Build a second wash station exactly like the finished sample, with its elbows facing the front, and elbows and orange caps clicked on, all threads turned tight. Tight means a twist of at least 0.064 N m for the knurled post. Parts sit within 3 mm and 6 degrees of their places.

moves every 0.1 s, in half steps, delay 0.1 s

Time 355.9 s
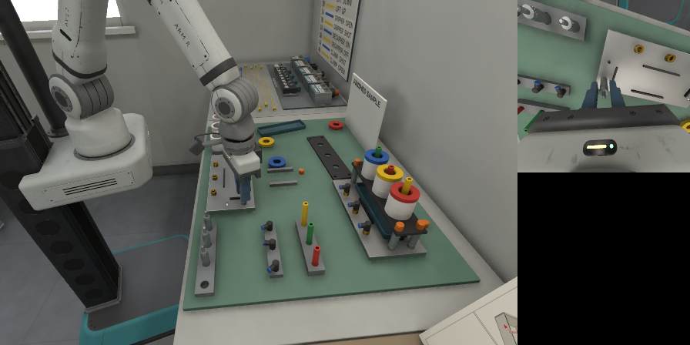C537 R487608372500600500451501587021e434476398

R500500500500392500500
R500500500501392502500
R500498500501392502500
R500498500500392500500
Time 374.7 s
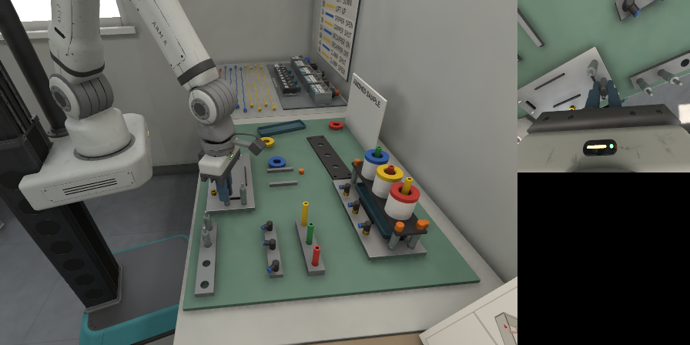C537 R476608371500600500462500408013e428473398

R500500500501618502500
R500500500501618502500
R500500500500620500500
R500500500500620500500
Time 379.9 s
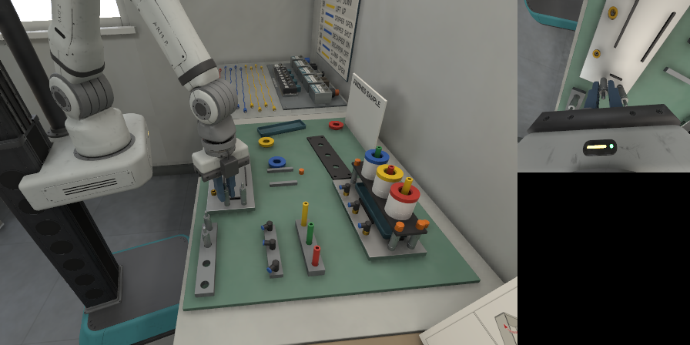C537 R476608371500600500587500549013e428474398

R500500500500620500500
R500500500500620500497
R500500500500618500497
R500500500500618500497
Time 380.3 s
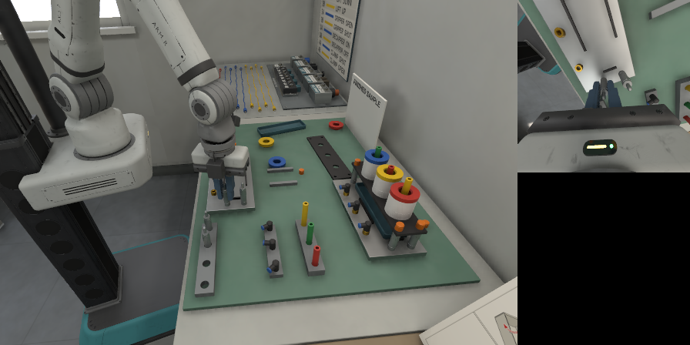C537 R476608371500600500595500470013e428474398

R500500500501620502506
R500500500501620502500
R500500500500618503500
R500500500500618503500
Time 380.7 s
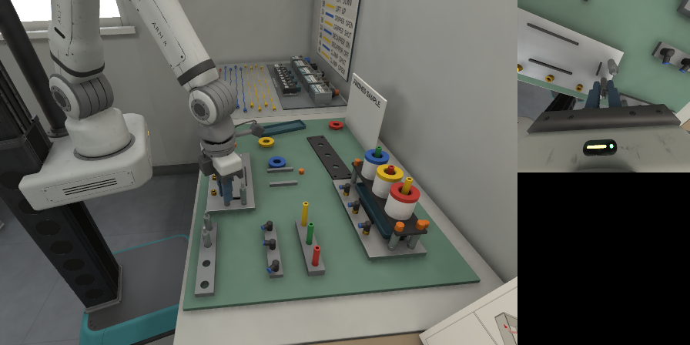C537 R476608371500600500542500409013e428474398

R500500500501620502500
R500500500500620500500
R500500500500618500500
R500500500501618502500
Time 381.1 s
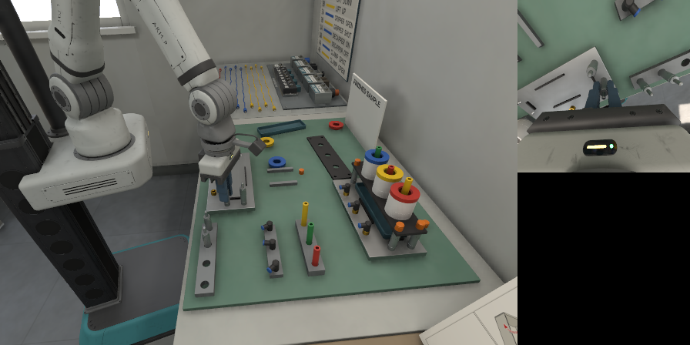C537 R476608371500600500461500408013e428474398

R500500500501620502500
R500500500500620500500
R500500500500618500500
R500500500500618500500
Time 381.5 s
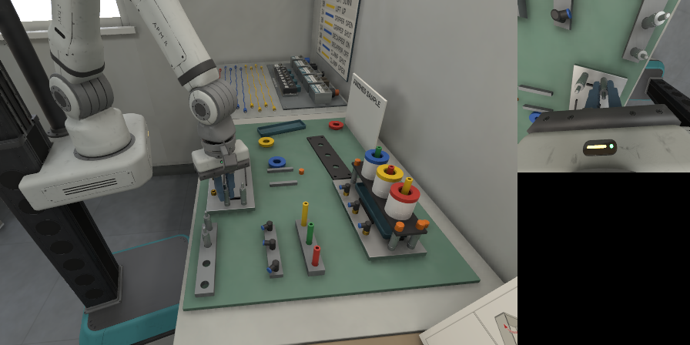C537 R476608371500600500406500467013e428474398

R500500500500618500500
R500500500500620500500
R500500500501620502500
R500500500501618502500
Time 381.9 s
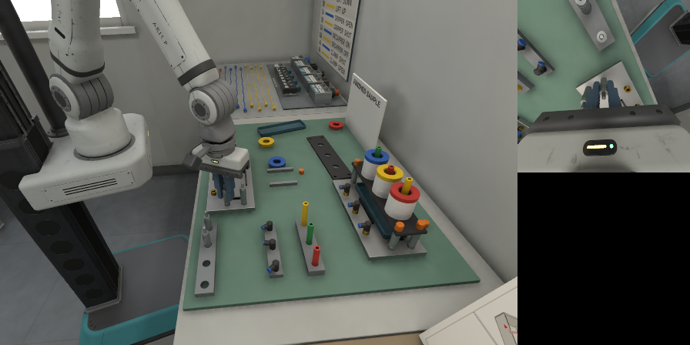C537 R476608371500600500412500547013e428474398

R500500500500618500500
R500500500498620501500
R500500500501616502500
R500500500501600502500
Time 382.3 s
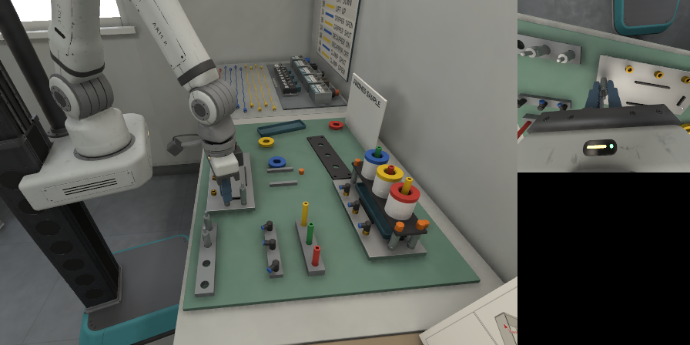C537 R477608371500600500475500597013e428474398

R500500500501574502510
R500500500500522500508
R500500500500468500500
R498500501500424500500
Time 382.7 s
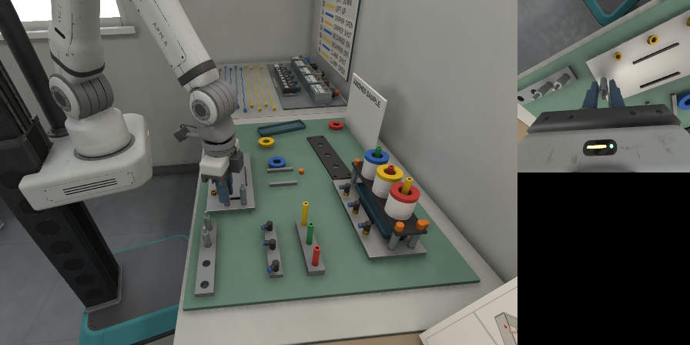C537 R477608371500600500524500597021e428474398

R498500501500402500500
R500500500500392500500
R500500500500392500500
R500500500500392500500
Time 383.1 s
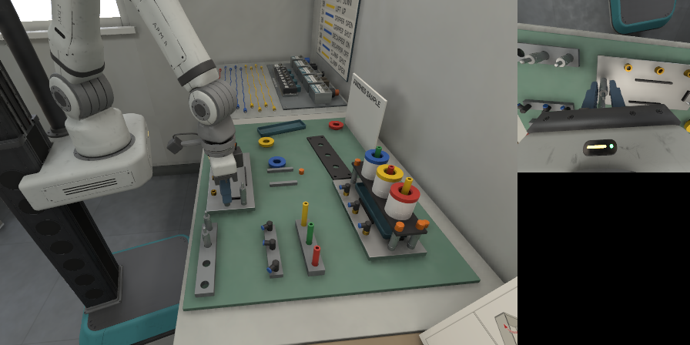C537 R476608371500600500464500593021e428474398

R500500500500392500500
R500498500500392500500
R500498500500392500500
R500500500502392499500
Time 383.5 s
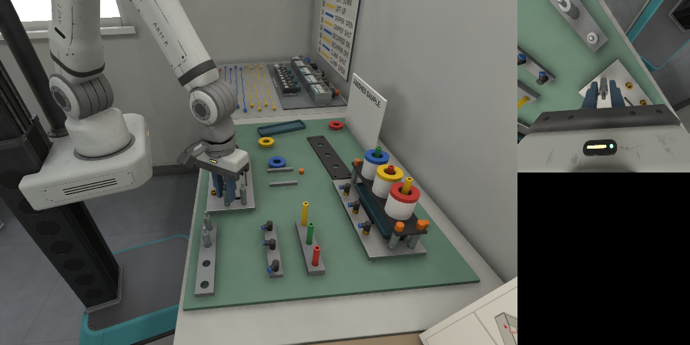C537 R476608371500600500410500543021e428474398

R500500500501394502500
R500500500500408500500
R500500500500432500487
R500500500500484500500
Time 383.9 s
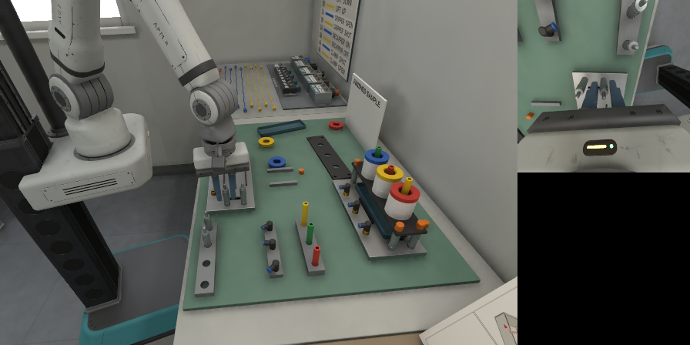C537 R477608371500600500404500473021e428474398

R500500500500534500500
R500500500500576500500
R500500500500598500500
R500500500500608500500
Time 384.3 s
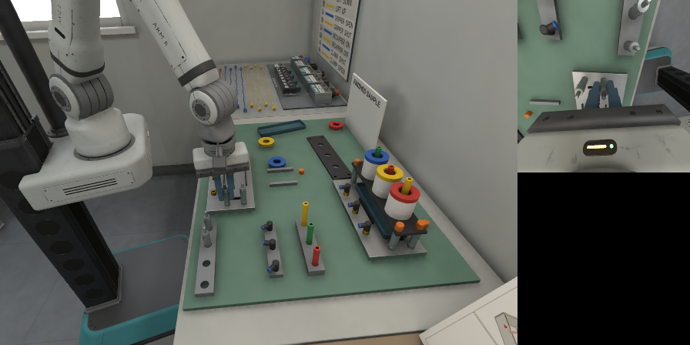C537 R476608371500600500401500486013e428474398

R500500500500608500500
R500500500500608500500
R500500500500608500500
R500500500500608500500
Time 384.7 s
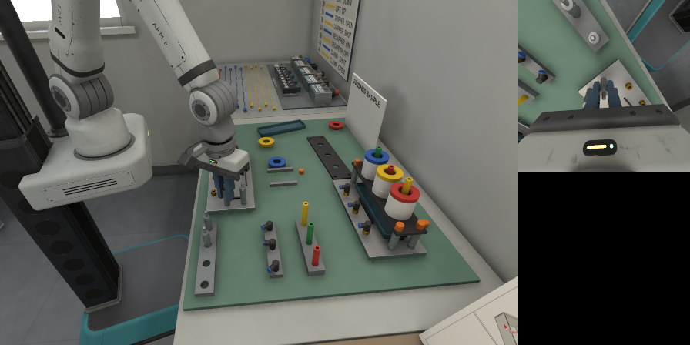C537 R476608371500600500418500557013e428474398

R500500500501608502500
R500500500501608502500
R500500500500606503500
R500500500500592503500
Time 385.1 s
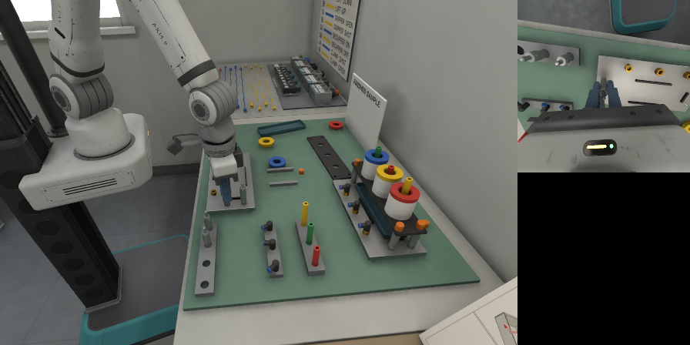C537 R476608371500600500480500598013e428474398

R500500500501574502504
R500500500500544500500
hold
hold
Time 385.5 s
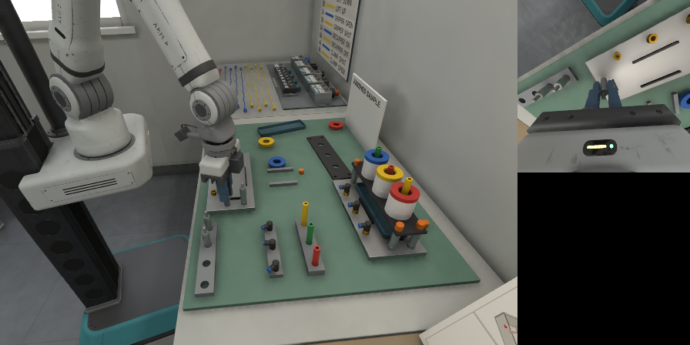C537 R476608371500600500530500595013e429474398

hold
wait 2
R500500500500502500510
R500500500500502500508
hold
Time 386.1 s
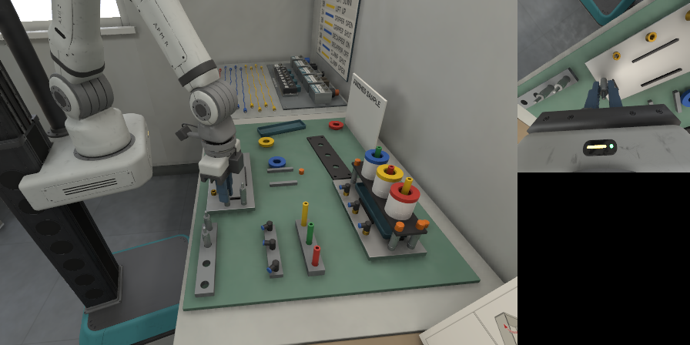C537 R476608371500600500532500595019e429474398

hold
R500486500
R500462500
R499440498500498500500
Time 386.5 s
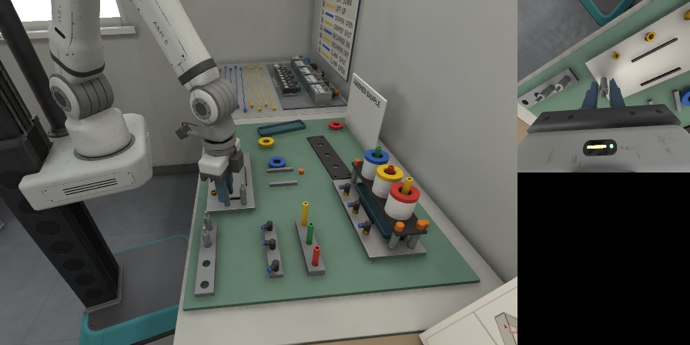C537 R476607371500600500532500595021e428473398

R498426497500494500500
R498434491500472500500
R496454485502436499500
R494476477502410499505
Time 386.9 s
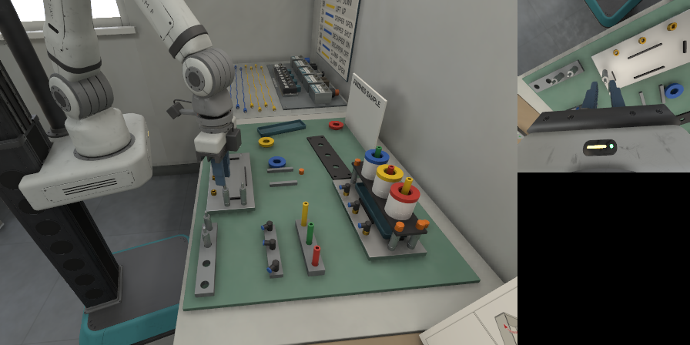C537 R476593370500600500519500598021e420468403

R492490471500400500500
R494496469500398500500
R492500471500396500500
R492502471500396500500
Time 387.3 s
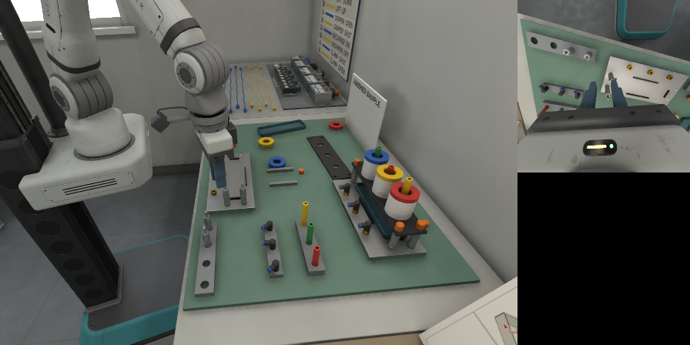C537 R475591364500600500452500588026e418468401

R491502469500398500500
R491502469500398500500
R493502468500398500500
R492502471500396500500
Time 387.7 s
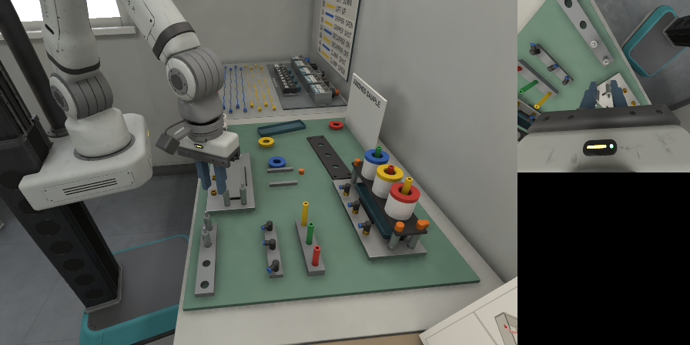C537 R473592358500600500406500534026e418469398

R492502471500396500500
R492502471502398499500
R493502468502398499500
R493502468499398498500
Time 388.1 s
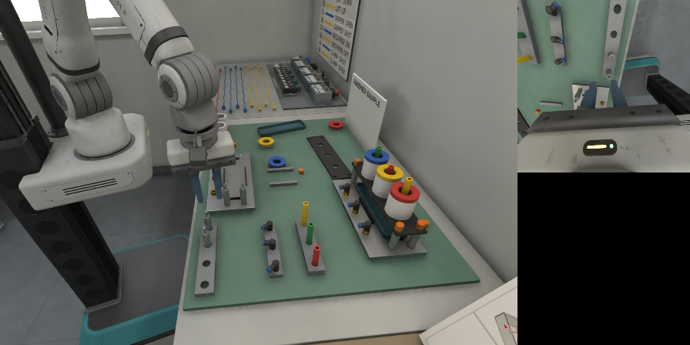C537 R471592352500600501407500464026e418470395

R491502469499396498500
R492504471500400500500
R492508471500408500500
R495524474500432500500
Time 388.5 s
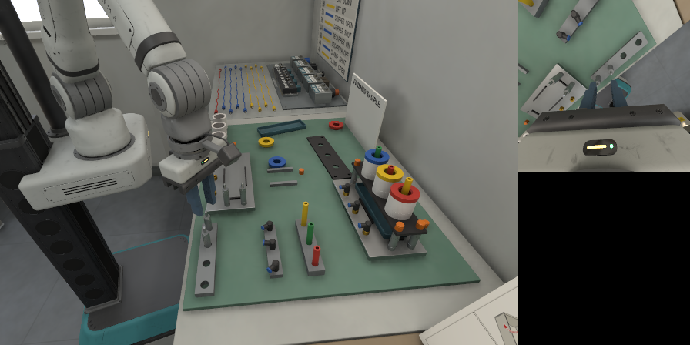C537 R470593346500600501452500412026e418471392

R496544478500466500500
R498560484
R498566491
R499562498
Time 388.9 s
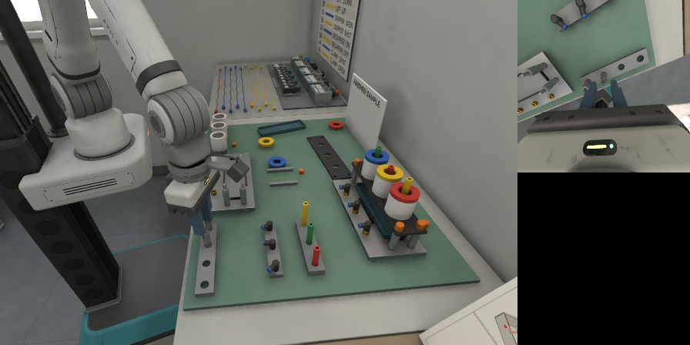C537 R469602342500600501474501404026e422475386

R498552501
R498536501
hold
hold
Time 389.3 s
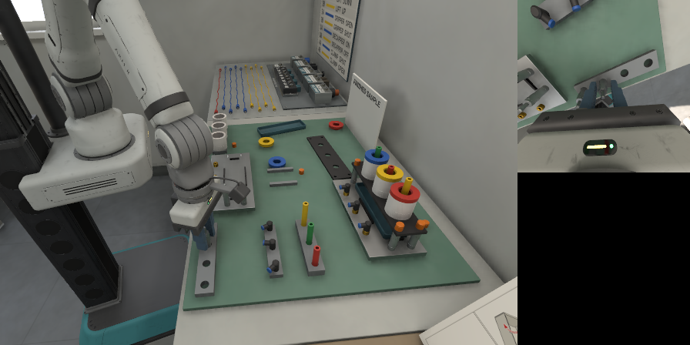C537 R469612342500600501473501404026e426479381

hold
hold
R500500500500498500484
hold
hold
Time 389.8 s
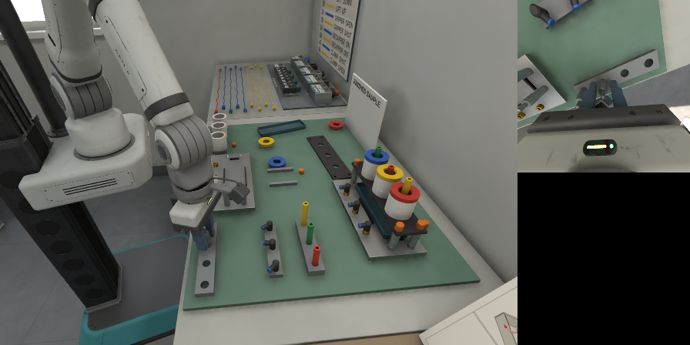C537 R469612342500600501474500403024e427479381

hold
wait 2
R500496500500502500497
R500478500500500500497
R501454502499494498497
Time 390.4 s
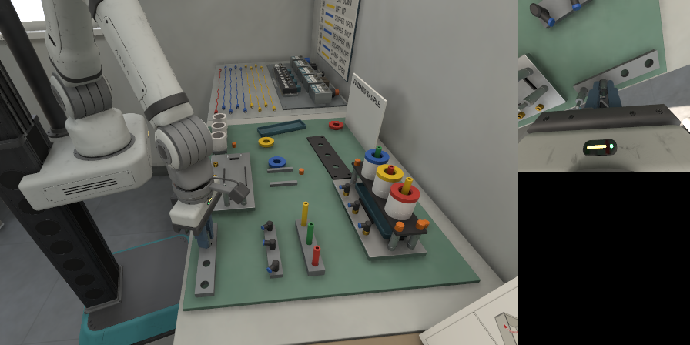C537 R469611342500600501474501404013e427479381

R502426516499464498506
R502412534500430500500
R501420560500404500500
R502444580500392500500
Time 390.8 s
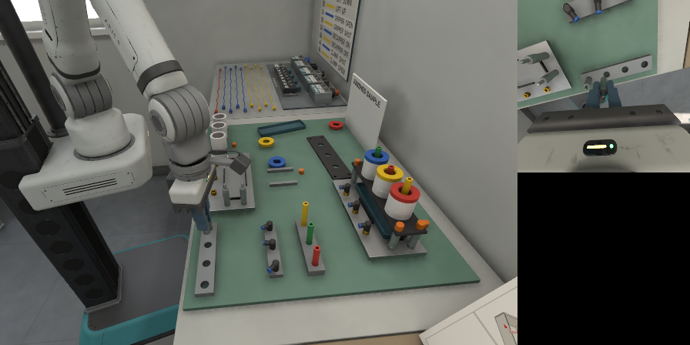C537 R469599345500600500497500400013e421473389

R502478597500388500500
R504506606500388500500
R506520608503388500500
R506520608503388500500
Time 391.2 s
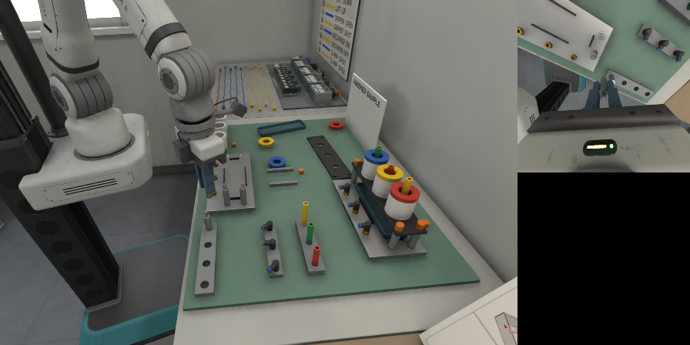C537 R470592363500600499568499426013e416467401

R503520607502388499500
R503520607502388499500
R503520607502388499500
R506520608500388500500
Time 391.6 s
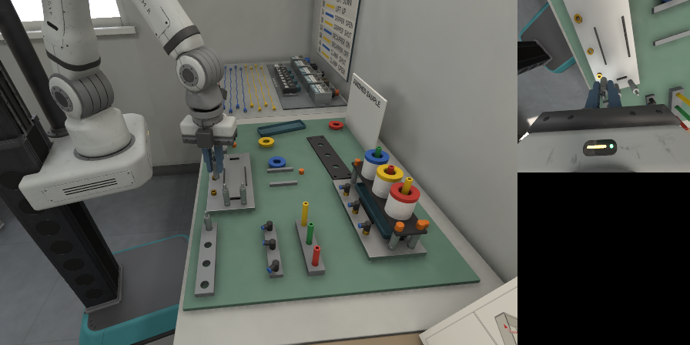C537 R470597385500600500600500496013e416466409

R504522609500388500500
R504520609503388500500
R504520606503392500500
R504518599503398500500
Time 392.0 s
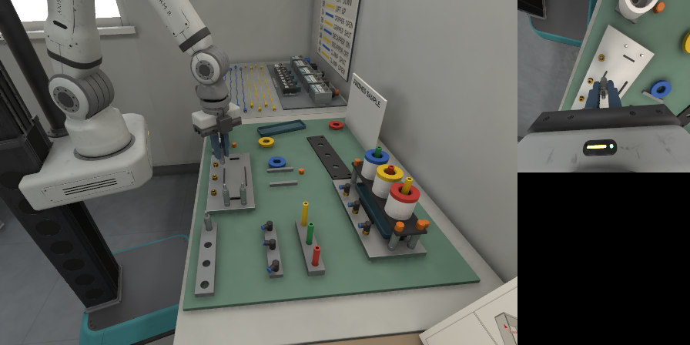C537 R471601407500600499573501568013e418466417

R504516576502420499500
R504510550502446499500
R503504523502474499500
R502500509
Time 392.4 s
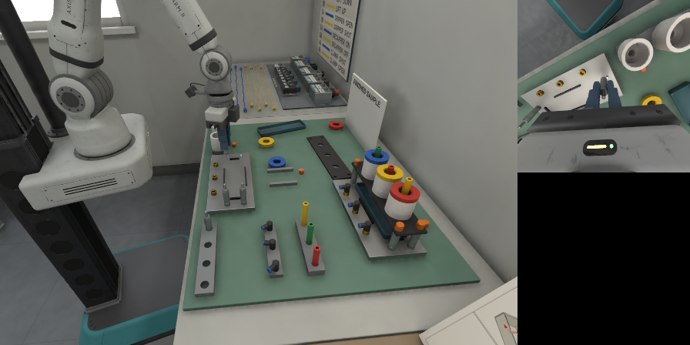C537 R472604423500600500524500597013e421467423

hold
hold
R500500500500500500500
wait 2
R500502500
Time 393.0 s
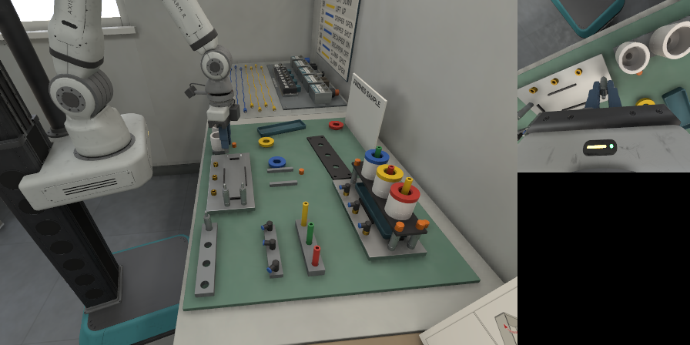C537 R472604424500600500520500598013e422467424

R502506499
R502510499
R502510499
R502510499
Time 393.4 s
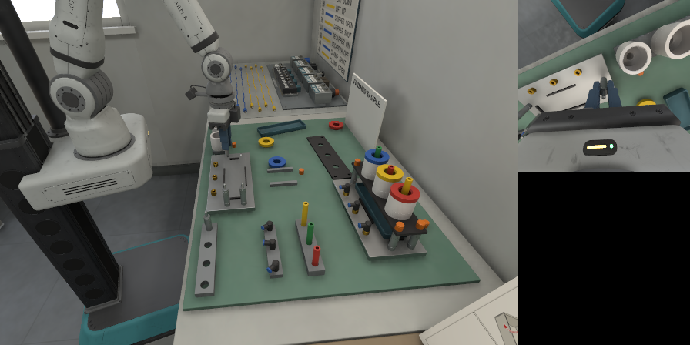C537 R472606424500600500520500598013e423467423

R500510500
R500510500
R500510500
R500500500
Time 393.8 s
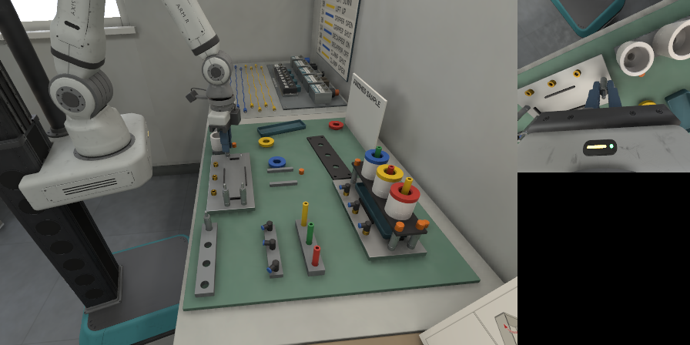C537 R472607424500600500521500598013e425468423

hold
hold
hold
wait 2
R502500499500528500500
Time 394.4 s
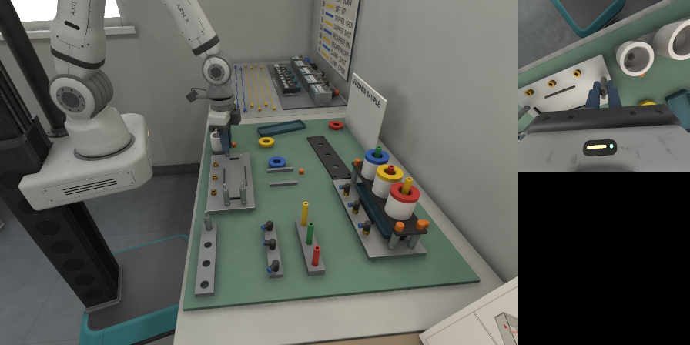C537 R472607424500600500521500598013e425468424

R502500499500558500500
R502500499500588500500
R502500499500606500500
R500500497500616500500
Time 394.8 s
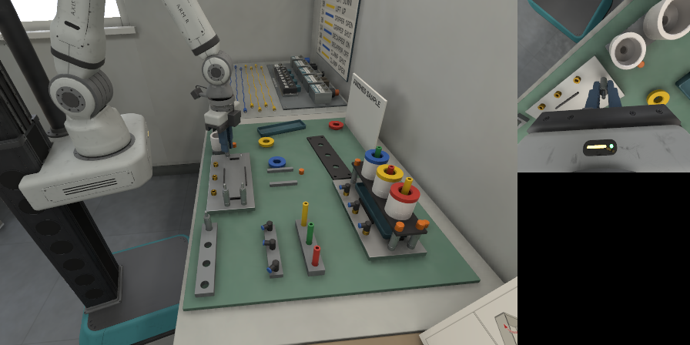C537 R472607424500600500553500585013e425468423

R499500498500618500500
R499500498500618500500
R500500500500618500500
R500500500498618501500
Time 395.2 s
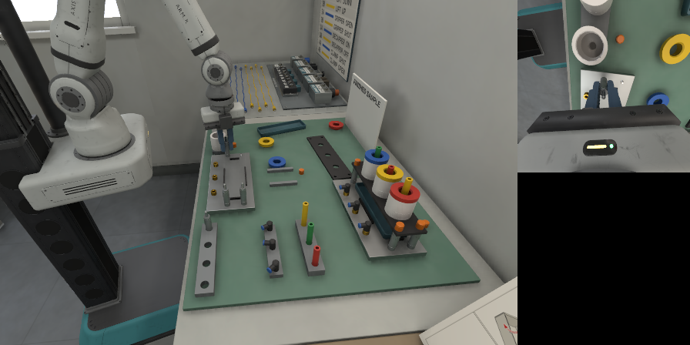C537 R472607424500600500598500520013e424468423

R500500500500620500500
R500500500500620500500
R500500500500618500500
R500500500500618500500
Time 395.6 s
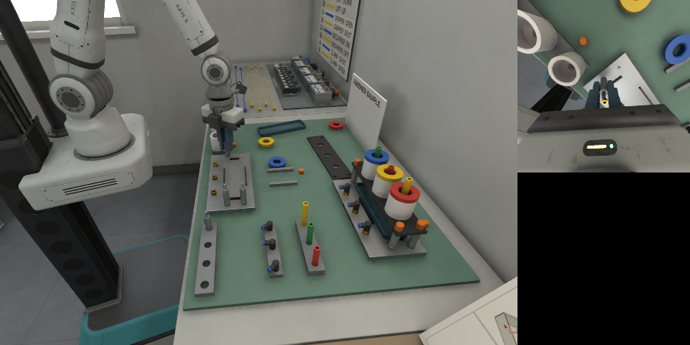C537 R472607424500600500581500441013e424468423

R500500500500618500500
R500500500500618500500
R500500500500618500500
R500500500500620500500
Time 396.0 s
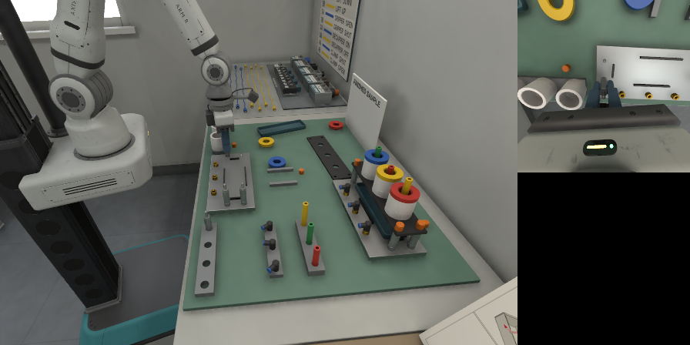C537 R472607424500600500512500401013e424468424

R500500500500620500500
R500500500500618500500
R500500500500618500500
R500500500500618500500
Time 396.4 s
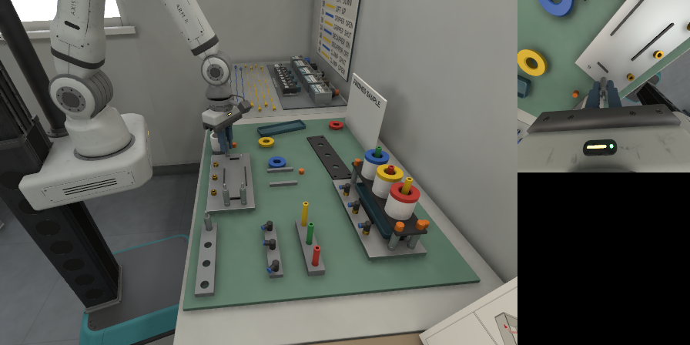C537 R472607424500600500434500425013e424468424

R500500500500618500500
R502500499500618500500
R502500499500618500500
R502500499500620500500
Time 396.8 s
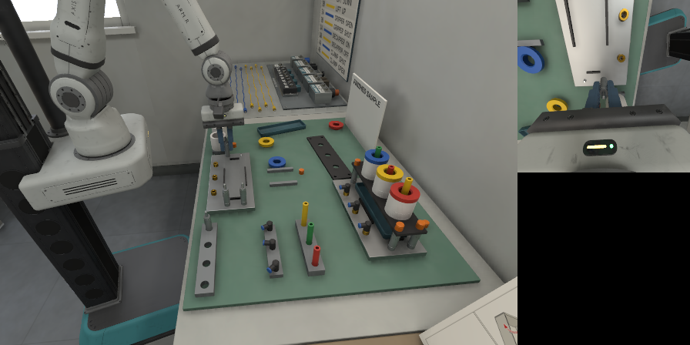C537 R472607424500600500400500497013e425468424

R502500499500620500500
R502500499500618500500
R502500499500614500500
R502500499500600500500
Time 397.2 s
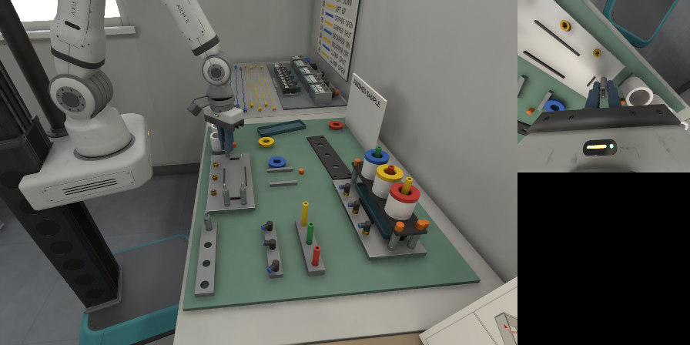C537 R472607424500600500430500572013e425468424

R502500499500574500510
R500500500500518500508
R499500498500462500500
R497500500500418500500
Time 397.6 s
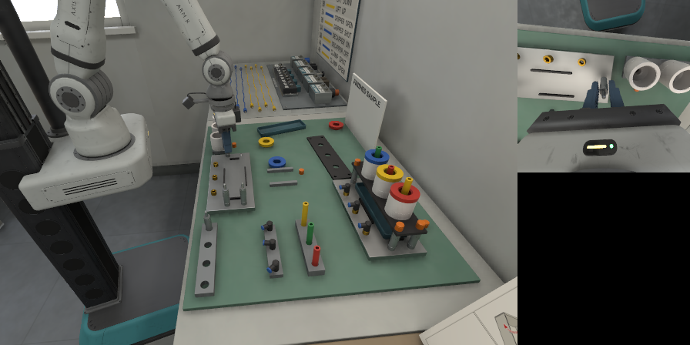C537 R472607424500600500472500596023e425468424

R499500498500394500500
R500500500500382500500
R500500500500380500500
R500500500500382500500
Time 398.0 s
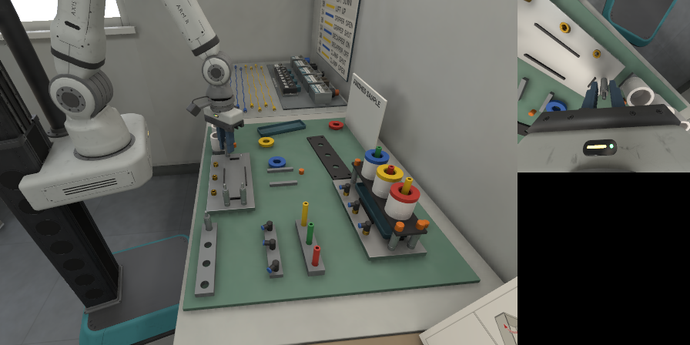C537 R472608424500600500418500558021e425468424

R500500500500382500500
R500500500500382500500
R500500500500380500500
R500498500500380500500
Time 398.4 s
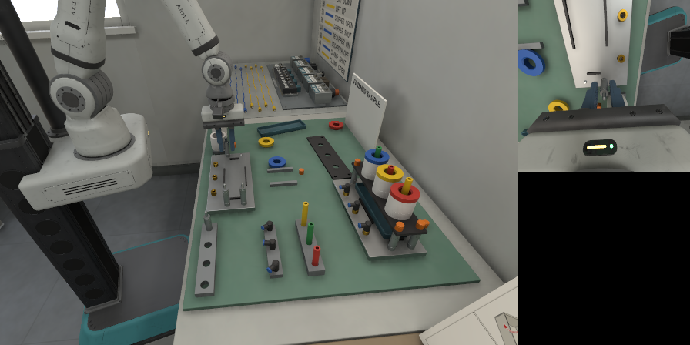C537 R472608424500600500402500479021e425468424

R500498500501382502500
R500500500500382500500
R500500500500382500500
R498500501500380500500
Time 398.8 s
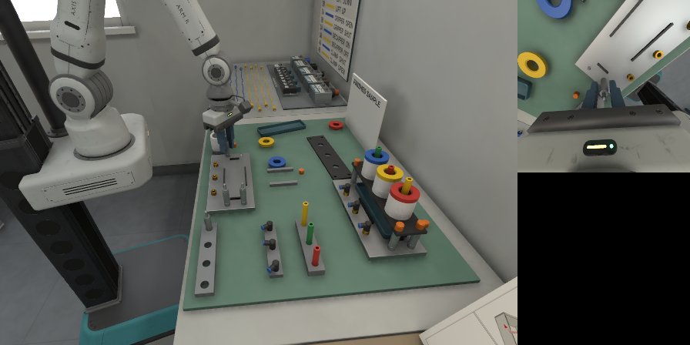C537 R472607424500600500449500414021e425468423

R500500500500380500500
R500500500500380500500
R500500500500382500500
R500500500500382500500
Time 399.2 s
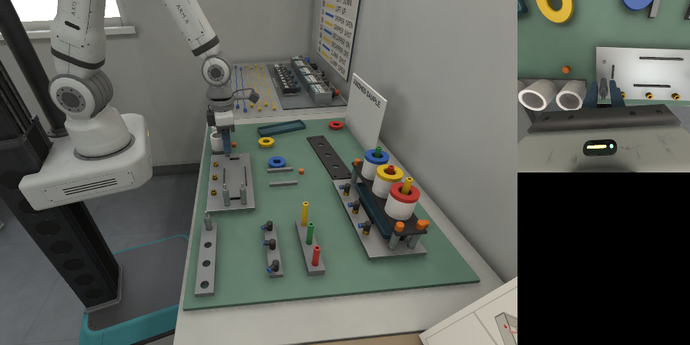C537 R472608424500600500530500405021e425468424

R500500500500382500500
R500500500500382500500
R499498498500380500500
R499498498500380500500
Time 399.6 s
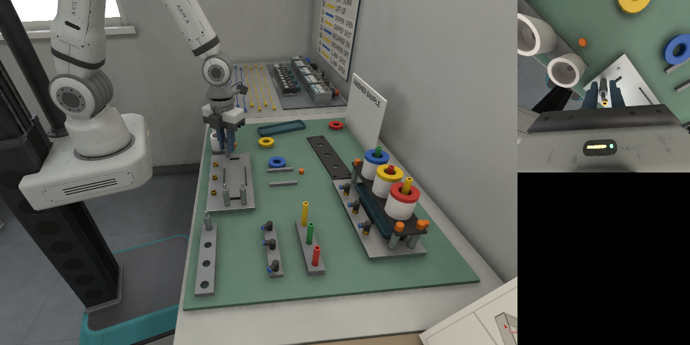C537 R472608424500600500591500457021e425468424

R500500500500382500500
R500500500500382500500
R500500500500380500500
R500500500500380500500
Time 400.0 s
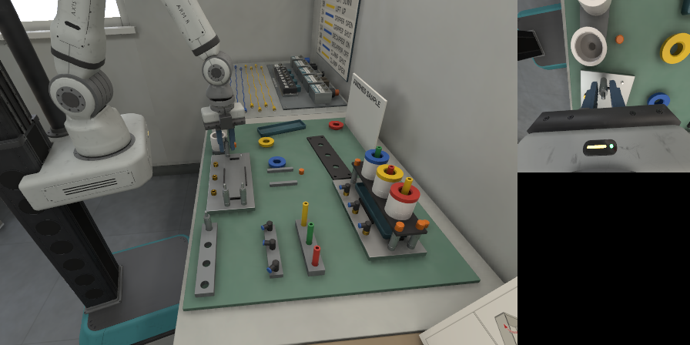C537 R472608424500600500592500538021e425468424

R500500500500384500500
R500500500500400500500
R500500500502422499500
R500500500502454499500
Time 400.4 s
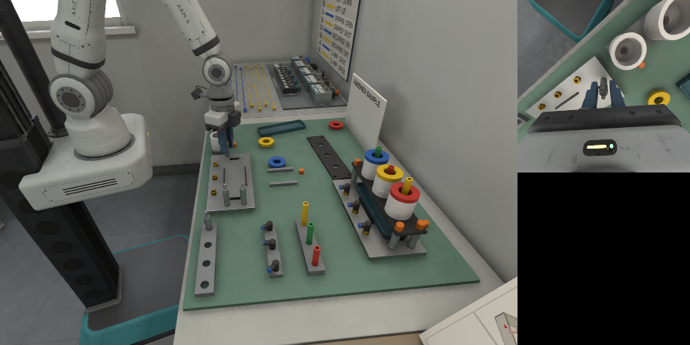C537 R472608424500600499538501593021e425468424

hold
hold
hold
R500498500500528500489
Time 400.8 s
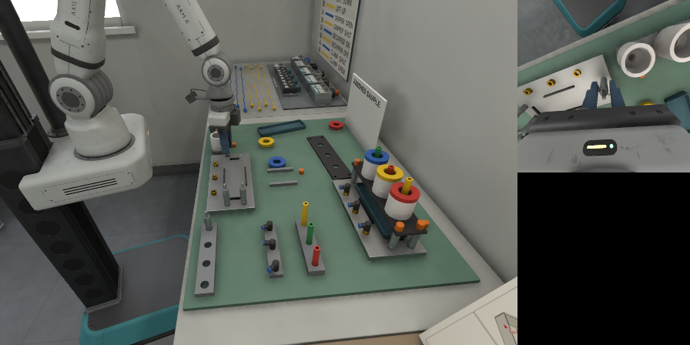C537 R472608424500600500518500598021e425468423

R500498500498558501500
R500500500498588501500
R500502500500608500500
R500502500500618500500
